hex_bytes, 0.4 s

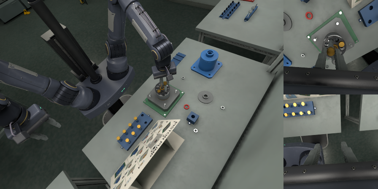R -440 446 152, 0 100 0, -66 0 -75, 50. L 5 625 445, 0 100 0, -99 0 -15, 19. Base. Camera 1649, -17 84 51, 98 19 0

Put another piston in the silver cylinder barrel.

8008008008008008008B37F07EF90E800800800EA7800800800
